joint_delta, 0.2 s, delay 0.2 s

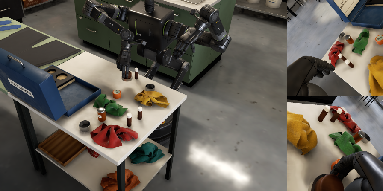R joints 123 3 -106 101 73 -60 80, 462 131 94, 0 0 -100, 89 46 0, 45, tips 15 15 124, 24 75 125, 6 74 125, -10 42 56, -22 42 51. L joints 134 78 -77 85 104 -102 -10, 420 469 334, 0 0 -100, -90 43 0, 96, tips 15 12 123, 21 -106 124, 4 -106 125, -13 -107 122, -28 -104 102. Torso joints 180. Base. Camera 1586 1029 1044, -65 -45 -61, -58 81 3

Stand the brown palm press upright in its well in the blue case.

R512595477515513504468485t502523496i499489498m500489497r500501499l501500500 L501500501499500499500500 B500500500
